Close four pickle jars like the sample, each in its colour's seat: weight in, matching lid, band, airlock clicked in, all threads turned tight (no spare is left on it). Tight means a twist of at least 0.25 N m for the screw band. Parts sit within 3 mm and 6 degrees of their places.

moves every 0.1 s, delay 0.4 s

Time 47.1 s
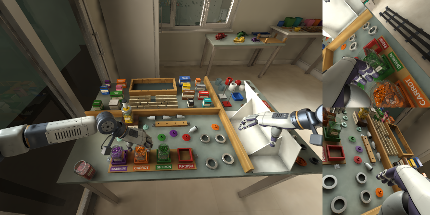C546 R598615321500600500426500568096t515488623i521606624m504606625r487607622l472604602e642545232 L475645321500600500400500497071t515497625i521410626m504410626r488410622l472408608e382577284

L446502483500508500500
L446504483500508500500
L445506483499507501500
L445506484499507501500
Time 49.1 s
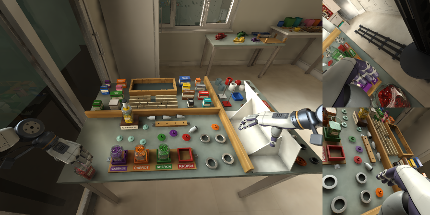C546 R598615321500600500426500568096t515488623i521606624m504606625r487607622l472604602e642545232 L411645302500600500404500527072t515497625i521410626m504409626r488409622l472408608e362563245

Lt500498499i500499499m500501499r500503499l501500500
Lt502477496i499509499m500506498l500499500
Lt504457487i499520496m500513497r500503500
Lt505449480i499527494m500516496r500507499
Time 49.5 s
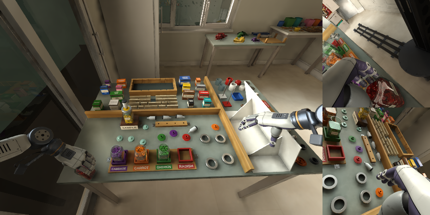C546 R598615321500600500426500568096t515488623i521606624m504606625r487607622l472604602e642545232 L411657302500600500404500527056t515489625i521418626m504418626r488419622l472420609e363566249

Lr500508499
Lt505448477i499533491m501523494r501508499l500506500
Lt504452480i500531492m501522495
L501499498t502458485i500526495m501519496r501506499
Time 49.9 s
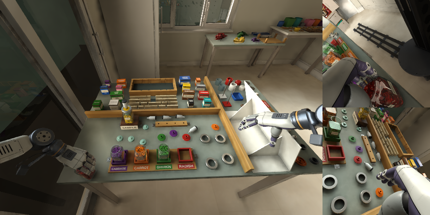C546 R598615321500600500426500568096t515488623i521606624m504606625r487607622l472604602e642545232 L411658302500600501404500527050t516484624i521419625m504419625r488422621l472420609e363567249

L507492491500499500500t500465490i500521496m501515497
L516484481t498473494i500517498m501513498r500504499
L529479473500497500500t497481496i500512498m501510498r500503500
L540480469500496500500t496488498i500508499m501508499r500501500
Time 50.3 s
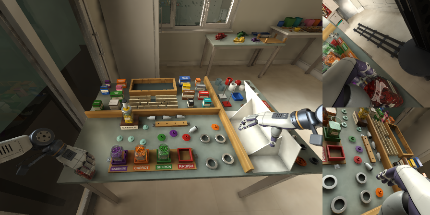C546 R598615321500600500426500568096t515488623i521606624m504606625r487607622l472604602e642545232 L411658302500600500404500527049t517484624i520419625m503420625r487423621l472424609e363567249

L550483470500496500500t497490499i500505500m500507499
L554486476500497500500t499487499i500506500
L556490483499497499500t501476496i500510499m500509498r500503499
L557492488499496499500t503463491i499517497m501513497r501504499e506513525
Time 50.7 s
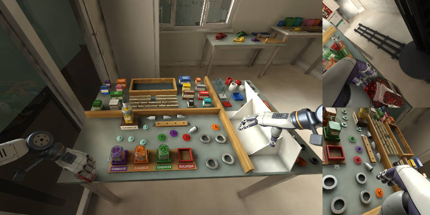C546 R598615321500600500426500568096t515488623i521606624m504606625r487607622l472604602e643545232 L417654295500600500403500526050t516486625i521420625m504421626r487424621l472426609e362564244

L559493492500496499500t503458487i499520496m501515496r501505499e509517533
L559493496500496500500i499521495m500516496l500501500e514521541
L560494499500496500500t503461489i499520496e520524547
L559496503500496499500t502464490i500519496m500515496r500504499e526525550
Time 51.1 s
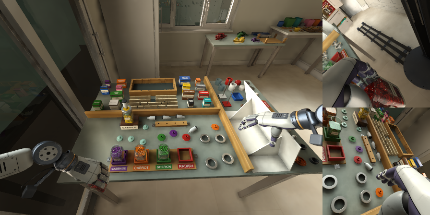C546 R598615321500600500426500568096t515488623i521606624m504606625r487607622l472604602e642545232 L438648286499600500402499521051t514487625i521421626m504421626r487424622l472426609e362564244

L559497507500496499500t502469492i500516497m501513497e532528550
L559498510500495499500t501475495i500513498m501511498r500502500e538530549
L559497512500495500500t500480497i500510499m501510498
L558497515500496500500t500483497i500508499m500509498r500501500
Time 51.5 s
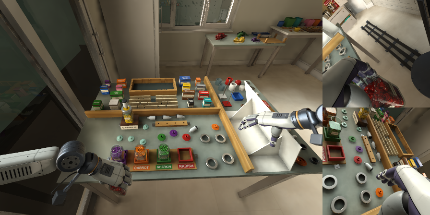C546 R598615321500600500426500568096t515488623i521606624m504606625r487607622l472604602e642545232 L464646284499600500401499515050t515486625i521421626m503421626r488424621l472426609e370575265

L557498518500496500500t500484498i499507499
L556499521500496499500t500481497i499509499
L553500525500496499500t501472494i499513498m500511497r500503500
L550499529500496499500t502463490i500518497m501514497r501504499
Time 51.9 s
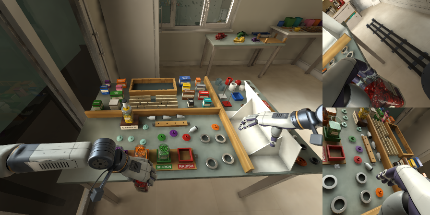C546 R598615321500600500426500568096t515488623i521606624m504606625r487607622l472604602e643545232 L485645287499600500401499510050t515487625i521421626m504421626r487424621l472427609e382584280

L548499534501496500500t503461489i500520496m501515496
L545499537501496500500r501505499
L540499543501496500500t502463490i499519496r500504499e541495519
L532499544500496499500t502466491i499517497m500514497
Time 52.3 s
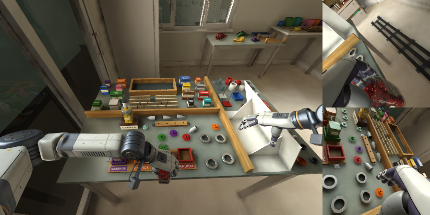C546 R598615321500600500426500568096t515488623i521606624m504606625r487607622l472604602e642545232 L508645296500600499400500505051t515487624i521421626m504421626r487424622l472427609e402592295

L522498540t501470493i499515497m500513497r500503500
L513498531500498499500t500474495i499513498m500511498
L505498518t500477496i500511499r500502500
L501499507501499500500t500479497m500510498
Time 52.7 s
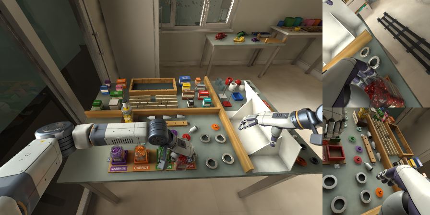C546 R598615321500600500426500568096t515488623i521606624m504606625r487607622l472604602e642545232 L526645310499600499400499499050t515486624i522421625m504421626r488424621l472427609e421593304

Lt500480497i500510499
Lt500478496
Lt501473495i499512498m501511497r501503499
L500503499500501500500t501469493i499515498m501512497
